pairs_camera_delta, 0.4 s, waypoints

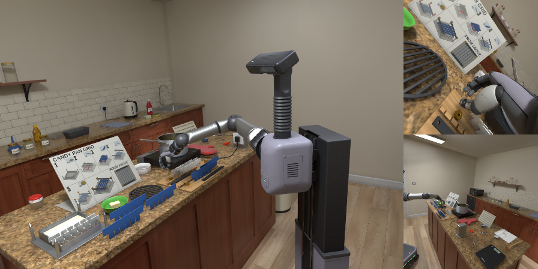R -200 181 1510, -5 94 32, -85 -21 47, 14, tips 12 26 104, 20 52 105, 5 52 105, -8 34 55. Base. Camera 657, -8 -96 -26

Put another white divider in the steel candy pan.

position x=+35 y=-35 z=+108 rotation rx=+0.5 ry=-1.4 rz=-0.3 thumb thumb_x=+0 thumb_y=+0 thumb_z=+0 index index_x=+0 index_y=+0 index_z=+0 middle middle_x=+0 middle_y=+0 middle_z=+0 ring ring_x=+0 ring_y=+0 ring_z=-1 | base forward=+0 left=+0 turn_left=+0.0
